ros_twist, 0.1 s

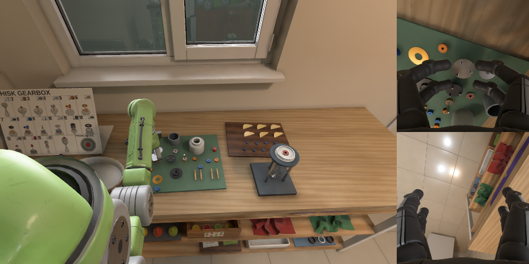R 473 -425 185, 0 0 -100, 64 77 0, 126, tips 18 -74 147, 18 74 147, -18 74 147, -18 -74 147. L 453 440 51, 0 0 -100, 67 74 0, 35, tips 19 25 131, 18 -25 131, -18 -25 130, -18 25 130. Base. Head 28 46. Camera 104 38 712, 61 33 -72, 47 -88 0

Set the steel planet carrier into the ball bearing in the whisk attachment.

right_twist: {linear: {x: 0.000, y: 0.000, z: 0.000}, angular: {x: 0.00, y: 0.00, z: 0.00}}
right_gripper: {position: 0.126}
right_thumb: {thumb_x: 0.000, thumb_y: 0.000, thumb_z: 0.000}
right_index: {index_x: 0.000, index_y: 0.000, index_z: 0.000}
right_middle: {middle_x: 0.000, middle_y: 0.000, middle_z: 0.000}
right_ring: {ring_x: 0.000, ring_y: 0.000, ring_z: 0.000}
left_twist: {linear: {x: 0.003, y: -0.001, z: -0.033}, angular: {x: 0.00, y: 0.00, z: 0.00}}
left_gripper: {position: 0.035}
left_thumb: {thumb_x: 0.000, thumb_y: 0.000, thumb_z: 0.000}
left_index: {index_x: 0.000, index_y: 0.000, index_z: 0.000}
left_middle: {middle_x: 0.000, middle_y: 0.000, middle_z: 0.000}
left_ring: {ring_x: 0.000, ring_y: 0.000, ring_z: 0.000}
cmd_vel: {linear: {x: 0.000, y: 0.000}, angular: {z: 0.00}}
head: {pan: 0.00, tilt: 0.00}
